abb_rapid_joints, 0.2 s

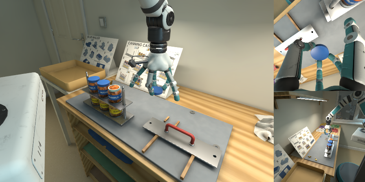R joints -17 27 111 0 41 -9, 537 148 989, 1 0 -100, 89 45 1, 52, tips 0 -32 147, 98 -32 141, 21 29 147, -20 28 147, -97 -32 140. Torso joints 753. Base. Camera 227 -247 1252, 43 76 -48, 87 -49 -1
MoveAbsJ [-17.2,27.1,111.0,-0.2,41.1,-9.2], vmax, fine, tool0;
g_MoveTo 52.4;
Set_thumb [0.0,-32.2,147.1];
Set_index [97.6,-31.6,140.8];
Set_middle [20.6,28.8,147.0];
Set_ring [-20.2,28.4,146.6];
Set_little [-97.5,-31.5,140.0];
Set_torso [753.3];
Set_base [0.0,0.0,0.0];

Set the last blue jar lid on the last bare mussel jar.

MoveAbsJ [-22.7,21.2,115.8,0.2,42.7,-4.0], vmax, fine, tool0;
g_MoveTo 37.0;
Set_thumb [0.0,-26.5,145.3];
Set_index [97.4,-31.5,140.9];
Set_middle [17.6,24.5,145.4];
Set_ring [-17.9,24.1,145.0];
Set_little [-97.4,-31.5,139.9];
